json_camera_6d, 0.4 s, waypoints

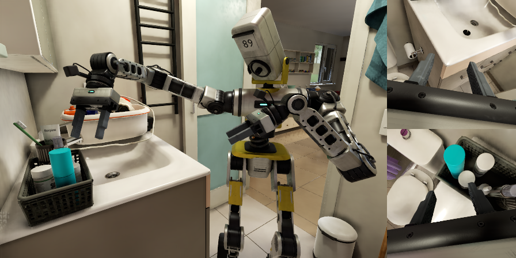R -272 12 496, -8 95 -29, -99 -4 17, 58. L 122 24 618, -86 48 19, 7 -25 96, 60. Camera 297, -2 -97 -25
{"right": {"position": [-0.272, 0.012, 0.496], "rotation": [-0.148, -0.298, -0.943, -0.985, -0.036, 0.166], "gripper": 0.058}, "left": {"position": [0.122, 0.024, 0.618], "rotation": [-0.513, -0.839, -0.182, 0.072, -0.253, 0.965], "gripper": 0.060}}

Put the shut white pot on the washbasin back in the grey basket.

{"right": {"position": [-0.210, -0.012, 0.525], "rotation": [-0.182, -0.515, -0.838, -0.969, -0.049, 0.241], "gripper": 0.080}, "left": {"position": [0.122, 0.024, 0.618], "rotation": [-0.500, -0.847, -0.180, 0.072, -0.248, 0.966], "gripper": 0.060}}
